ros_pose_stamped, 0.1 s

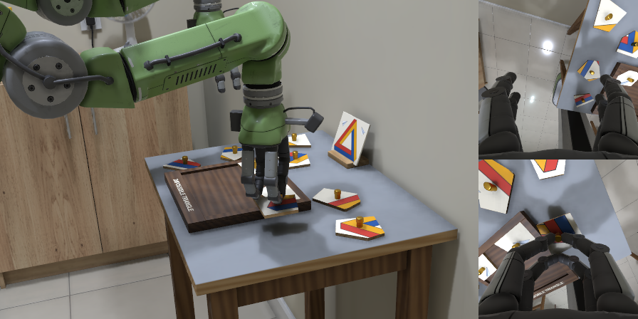R 431 -137 60, 0 0 -100, -56 -83 0, 6, tips 19 -10 146, 18 12 146, -18 6 143, -18 -6 143. L 454 295 146, 0 0 -100, 22 -98 0, 126, tips 18 74 147, 18 -74 147, -18 -74 147, -18 74 147. Base. Camera 171 -955 462, 24 90 -37, 96 -28 -6
right_pose: {position: {x: 0.4306, y: -0.1367, z: 0.0596}, orientation: {x: -0.956, y: 0.293, z: -0.001, w: 0.000}}
right_gripper: {position: 0.0060}
right_thumb: {thumb_x: 0.0187, thumb_y: -0.0104, thumb_z: 0.1459}
right_index: {index_x: 0.0184, index_y: 0.0116, index_z: 0.1458}
right_middle: {middle_x: -0.0184, middle_y: 0.0055, middle_z: 0.1432}
right_ring: {ring_x: -0.0184, ring_y: -0.0056, ring_z: 0.1431}
left_pose: {position: {x: 0.4542, y: 0.2949, z: 0.1457}, orientation: {x: 0.994, y: 0.109, z: 0.001, w: 0.002}}
left_gripper: {position: 0.1261}
left_thumb: {thumb_x: 0.0184, thumb_y: 0.0740, thumb_z: 0.1466}
left_index: {index_x: 0.0184, index_y: -0.0741, index_z: 0.1465}
left_middle: {middle_x: -0.0184, middle_y: -0.0741, middle_z: 0.1465}
left_ring: {ring_x: -0.0184, ring_y: 0.0741, ring_z: 0.1465}
base: {forward: 0.0000, left: 0.0000, turn_left: 0.000}

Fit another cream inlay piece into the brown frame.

right_pose: {position: {x: 0.4171, y: -0.0814, z: 0.0681}, orientation: {x: -0.885, y: 0.466, z: 0.000, w: 0.000}}
right_gripper: {position: 0.0000}
right_thumb: {thumb_x: 0.0187, thumb_y: 0.0016, thumb_z: 0.1409}
right_index: {index_x: 0.0184, index_y: -0.0064, index_z: 0.1377}
right_middle: {middle_x: -0.0184, middle_y: -0.0045, middle_z: 0.1392}
right_ring: {ring_x: -0.0184, ring_y: 0.0044, ring_z: 0.1391}
left_pose: {position: {x: 0.4544, y: 0.2953, z: 0.1455}, orientation: {x: 0.994, y: 0.109, z: 0.001, w: 0.002}}
base: {forward: 0.0001, left: -0.0001, turn_left: 0.000}
